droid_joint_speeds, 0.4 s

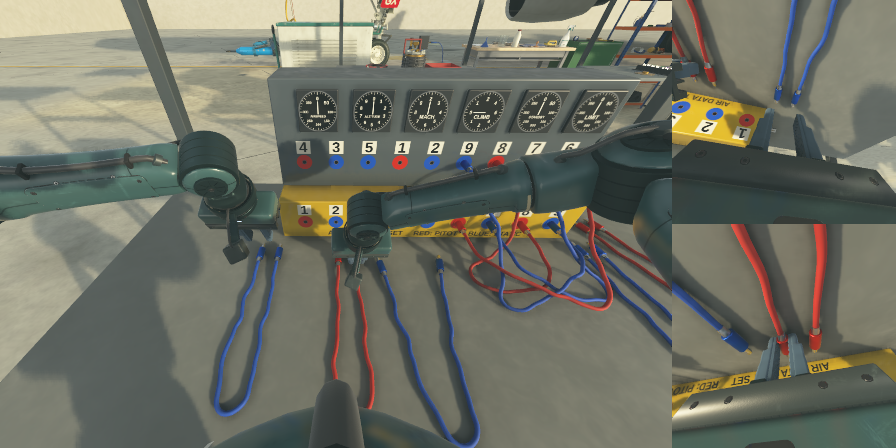R joints 99 19 -115 100 68 -64 88, 511 -46 15, 42 0 -91, -1 100 0, 14. L joints 97 44 -93 118 71 -82 75, 478 150 118, 42 0 -91, 1 100 0, 28. Torso joints 356. Base. Head 0 40. Camera 114 0 444, 77 0 -64, 0 -100 0

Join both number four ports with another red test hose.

[0.27, 0.37, -0.02, 0.40, 0.11, -0.09, 0.03, 1.00, -0.07, -0.50, -0.02, -0.22, -0.09, -0.12, 0.43, 0.74, -0.002, 0.000, 0.000, 0.000, 0.00, 0.00]
